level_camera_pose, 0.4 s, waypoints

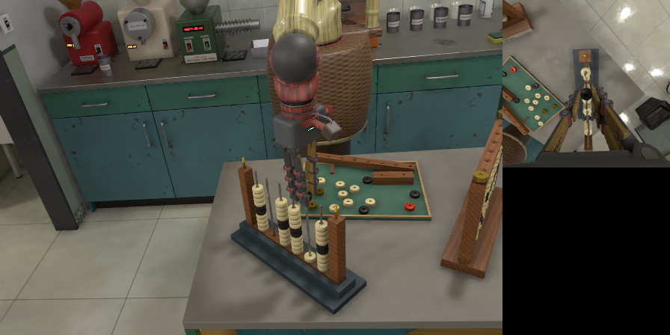R 43 539 729, 1 100 1, -75 1 -66, 24. Base. Camera 781, -7 54 84, 99 12 0
R511635432501600501425501434024 B500500500

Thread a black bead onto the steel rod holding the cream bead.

R511650432501600501425501434019
